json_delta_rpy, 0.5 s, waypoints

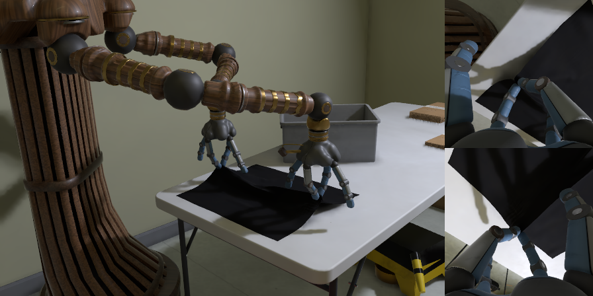R 850 -260 815, 0 0 -100, 63 78 0, 0, tips 0 -9 179, 115 0 177, 0 10 179, -116 0 177. L 505 15 814, 0 0 -100, 62 78 0, 0, tips 0 10 179, 116 0 177, 0 -9 179, -125 0 173. Camera 749 -1613 1424, -13 94 -32, 99 12 -5

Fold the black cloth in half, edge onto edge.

{"right": {"position": {"x": -24.7, "y": -36.1, "z": 79.5}, "rotation": {"roll": 0.0, "pitch": 0.1, "yaw": 0.0}, "thumb": {"thumb_x": 0.0, "thumb_y": 17.1, "thumb_z": -10.7}, "index": {"index_x": 0.4, "index_y": 0.0, "index_z": 0.1}, "middle": {"middle_x": -0.2, "middle_y": -24.6, "middle_z": -16.9}, "ring": {"ring_x": 0.1, "ring_y": 0.0, "ring_z": 0.1}}, "left": {"position": {"x": -24.3, "y": -34.4, "z": 79.2}, "rotation": {"roll": 0.0, "pitch": 0.0, "yaw": -0.1}, "thumb": {"thumb_x": 0.0, "thumb_y": -16.6, "thumb_z": -10.2}, "index": {"index_x": -0.4, "index_y": 0.0, "index_z": 0.2}, "middle": {"middle_x": 0.0, "middle_y": 25.6, "middle_z": -17.1}, "ring": {"ring_x": -3.2, "ring_y": 0.0, "ring_z": -2.2}}}
